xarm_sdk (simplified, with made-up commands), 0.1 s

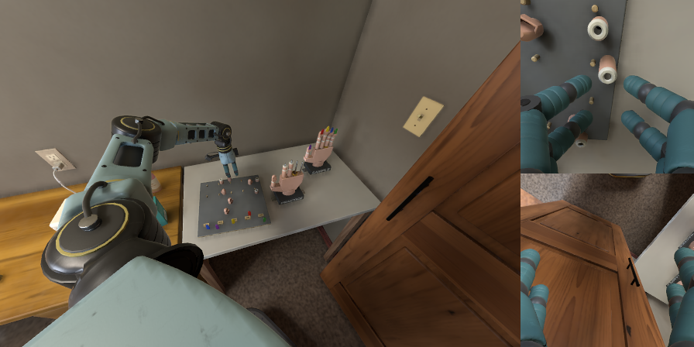R 398 -188 605, 0 0 -100, 0 100 0, 112, tips 19 -66 131, 19 66 131, -19 66 131, -19 -66 131. L 484 525 70, 7 -5 -100, 57 82 0, 26, tips 18 22 131, 19 -21 131, -19 -22 131, -19 21 131. Base. Head 39 46. Camera 116 53 651, 54 44 -72, 63 -78 0
right.set_servo_cartesian([397.7, -188.4, 604.7, -180.0, -0.1, 180.0])
right.set_gripper_position(850)
right.move_thumb(18.6, -65.8, 131.2)
right.move_index(18.6, 65.7, 131.2)
right.move_middle(-18.6, 65.7, 131.2)
right.move_ring(-18.6, -65.7, 131.2)
left.set_servo_cartesian([483.6, 524.9, 70.1, -180.0, 5.1, 145.1])
left.set_gripper_position(200)
left.move_thumb(18.4, 21.5, 131.1)
left.move_index(18.6, -21.0, 130.8)
left.move_middle(-18.6, -21.5, 131.0)
left.move_ring(-18.6, 21.5, 131.1)
base.move(0.0, 0.0, 0.0)
head.move(39.1, 45.5)

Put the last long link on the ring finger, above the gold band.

right.set_servo_cartesian([397.6, -188.3, 604.7, -180.0, -0.1, 180.0])
left.set_servo_cartesian([483.6, 524.2, 70.3, -180.0, 5.2, 145.1])
left.set_gripper_position(207)
left.move_thumb(18.4, 20.9, 131.2)
left.move_index(18.6, -21.1, 130.7)
left.move_middle(-18.6, -20.9, 131.2)
left.move_ring(-18.6, 20.9, 131.1)
base.move(-0.1, 0.0, 0.0)
head.move(38.9, 45.5)
